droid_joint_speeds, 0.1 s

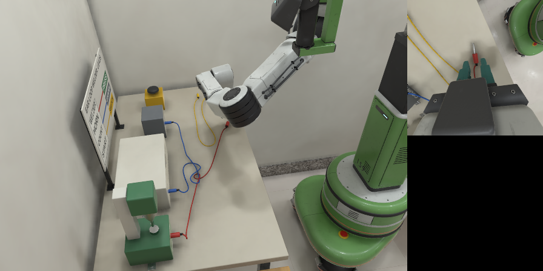R joints -43 76 116 122 -70 -65 27, 592 -151 66, -8 -21 -97, -94 35 1, 27. Torso joints 475. Base. Camera 776 954 910, -5 -76 -65, -99 13 -7

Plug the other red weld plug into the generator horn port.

[0.10, -0.11, 0.26, -0.26, 0.16, 0.24, 0.13, 0.72, 0.009, 0.000, 0.000, 0.00]
